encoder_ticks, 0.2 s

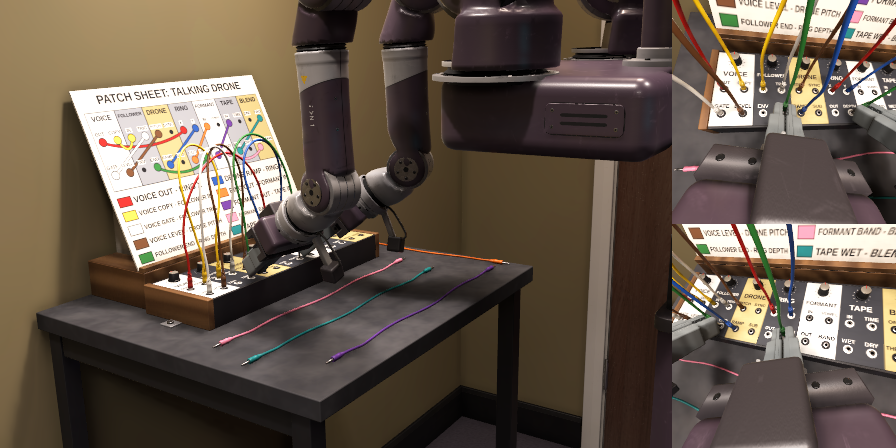R joints -23 53 57 73 3 -55 0, 493 -18 70, 75 27 -61, 34 -94 1, 6. L joints -11 45 70 68 1 -55 0, 492 107 70, 77 -14 -62, -17 -99 0, 6. Torso joints 845. Base. Camera -298 953 409, 58 -78 -24, -80 -59 -3
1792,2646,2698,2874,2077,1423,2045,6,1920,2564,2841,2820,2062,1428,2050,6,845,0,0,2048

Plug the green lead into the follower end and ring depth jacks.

1786,2643,2702,2878,2082,1418,2045,0,1926,2563,2843,2821,2058,1423,2049,0,845,0,0,2048
